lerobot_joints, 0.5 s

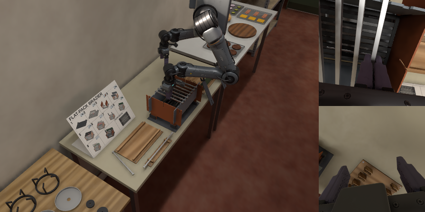R joints -24 7 -16 121 -6 -96 3, 275 -161 177, 0 0 -100, 34 -94 0, 94. L joints -36 9 -9 129 28 -93 -45, 222 254 185, 0 1 -100, 50 87 0, 7. Torso joints 716. Base. Camera 196 1592 1389, 5 -72 -69, -100 -6 0
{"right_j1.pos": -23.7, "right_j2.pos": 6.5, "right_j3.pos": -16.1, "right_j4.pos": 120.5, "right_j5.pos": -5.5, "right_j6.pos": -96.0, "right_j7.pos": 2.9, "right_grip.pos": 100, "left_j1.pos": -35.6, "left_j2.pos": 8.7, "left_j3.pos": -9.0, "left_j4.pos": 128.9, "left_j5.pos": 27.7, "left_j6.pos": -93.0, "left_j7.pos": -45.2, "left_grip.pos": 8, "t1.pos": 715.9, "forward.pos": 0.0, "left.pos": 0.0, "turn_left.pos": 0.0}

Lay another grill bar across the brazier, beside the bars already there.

{"right_j1.pos": -23.7, "right_j2.pos": 6.5, "right_j3.pos": -16.1, "right_j4.pos": 120.5, "right_j5.pos": -5.5, "right_j6.pos": -96.0, "right_j7.pos": 2.9, "right_grip.pos": 100, "left_j1.pos": -35.6, "left_j2.pos": 8.8, "left_j3.pos": -9.0, "left_j4.pos": 128.9, "left_j5.pos": 27.7, "left_j6.pos": -92.9, "left_j7.pos": -45.3, "left_grip.pos": 24, "t1.pos": 716.0, "forward.pos": 0.0, "left.pos": -0.1, "turn_left.pos": 0.0}
